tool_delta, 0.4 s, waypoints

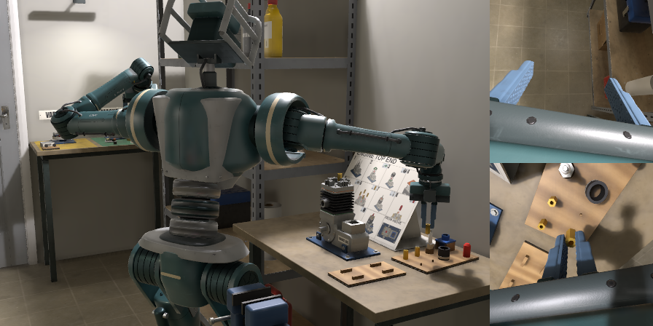R 539 487 1599, 1 100 1, 95 0 -30, 12. L -377 190 2025, -17 74 65, 97 0 25, 95. Base. Camera 612, 0 18 98, 100 1 0

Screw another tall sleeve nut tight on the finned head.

R513448435500500402496 L500500500 B500500500
